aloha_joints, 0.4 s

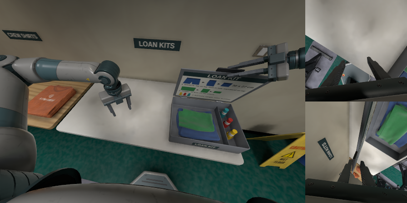R joints 79 75 -63 109 -63 57 -71, 605 -315 449, 41 70 -59, -84 4 -54, 29. L joints 91 49 -92 136 -95 92 -55, 450 223 257, 8 6 -100, 61 -79 0, 80. Torso joints 803. Base. Head 7 49. Camera 133 8 725, 65 8 -75, 12 -99 0
[1.594, 0.858, -1.608, 2.374, -1.658, 1.602, -0.968, 0.62, 1.378, 1.312, -1.098, 1.908, -1.100, 1.003, -1.240, 0.23, 0.803, 0.000, 0.000, 0.000, 0.121, 0.851]

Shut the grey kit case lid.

[1.594, 0.857, -1.608, 2.373, -1.659, 1.602, -0.969, 0.62, 1.274, 1.476, -1.106, 2.118, -1.098, 0.827, -1.286, 0.23, 0.803, 0.000, 0.000, 0.000, 0.121, 0.850]
